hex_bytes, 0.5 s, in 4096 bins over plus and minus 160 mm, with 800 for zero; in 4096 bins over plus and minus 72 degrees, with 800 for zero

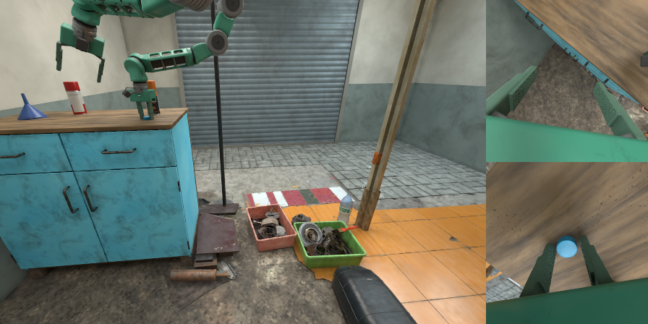R -478 206 1013, 0 100 0, -97 0 22, 42. L -586 -7 800, -49 86 13, 78 36 51, 102. Base. Camera 1128, 0 40 92, 100 1 0

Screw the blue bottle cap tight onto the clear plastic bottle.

800800800800800800C8E80080080080080080005E800800800
